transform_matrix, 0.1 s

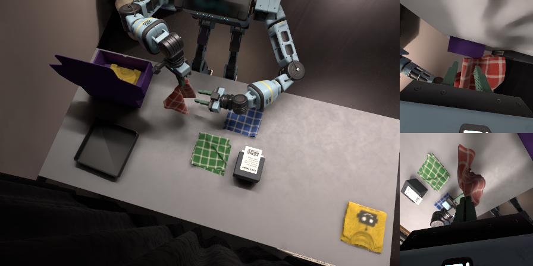R 585 -26 1073, 18 14 -97, -49 -84 -21, 2. L 557 35 907, -8 -96 -27, 100 -8 -2, 38. Base. Camera 1095 240 2142, -28 -12 -95, -27 96 -4
right matrix: 0.852 -0.493 0.175 0.585 -0.518 -0.844 0.141 -0.026 0.078 -0.211 -0.974 1.073; gripper: 0.002
left matrix: 0.003 0.997 -0.082 0.557 0.269 -0.080 -0.960 0.035 -0.963 -0.019 -0.268 0.907; gripper: 0.038
base: 0.000 0.000 0.000

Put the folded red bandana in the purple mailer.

right matrix: 0.852 -0.494 0.176 0.584 -0.518 -0.843 0.142 -0.026 0.078 -0.212 -0.974 1.074; gripper: 0.000
left matrix: 0.015 0.992 -0.126 0.556 0.269 -0.126 -0.955 0.026 -0.963 -0.020 -0.269 0.904
